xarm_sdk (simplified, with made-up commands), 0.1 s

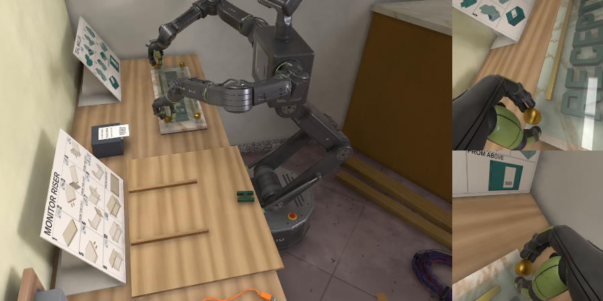R 521 -407 66, -1 0 -100, 54 -84 -1, 29, tips 14 25 124, 24 69 125, 7 70 125, -10 40 65, -22 39 60. L 513 64 65, 0 -1 -100, -67 74 -1, 29, tips 15 -25 124, 24 -69 125, 6 -69 126, -10 -41 65, -22 -40 58. Base. Camera 559 1370 984, -17 -74 -65, -98 21 1
right.set_servo_cartesian([520.9, -407.0, 65.5, -179.5, 0.7, 32.7])
right.set_gripper_position(261)
right.move_thumb(14.5, 24.6, 124.0)
right.move_index(24.0, 68.7, 125.2)
right.move_middle(6.7, 69.5, 125.3)
right.move_ring(-9.9, 40.4, 65.4)
right.move_little(-21.5, 39.0, 59.6)
left.set_servo_cartesian([513.0, 64.4, 64.7, -179.7, -0.2, -138.0])
left.set_gripper_position(259)
left.move_thumb(15.1, -24.7, 124.4)
left.move_index(24.2, -68.7, 125.1)
left.move_middle(6.2, -69.2, 125.6)
left.move_ring(-9.7, -41.1, 64.6)
left.move_little(-21.7, -39.7, 58.3)
base.move(0.0, 0.0, 0.0)

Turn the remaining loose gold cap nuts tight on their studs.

right.set_servo_cartesian([520.5, -408.7, 66.0, -179.1, 0.3, 48.2])
right.set_gripper_position(262)
right.move_thumb(14.7, 25.0, 124.1)
right.move_index(23.9, 68.8, 125.2)
right.move_middle(6.7, 69.2, 125.3)
right.move_ring(-10.0, 40.4, 65.4)
right.move_little(-20.9, 38.7, 59.7)
left.set_servo_cartesian([513.1, 63.4, 64.9, -179.8, -0.2, -122.0])
left.move_thumb(15.0, -24.9, 124.4)
left.move_middle(6.1, -68.6, 125.4)
left.move_ring(-9.7, -40.0, 65.2)
left.move_little(-21.8, -39.8, 58.1)
base.move(0.1, 0.0, 0.0)
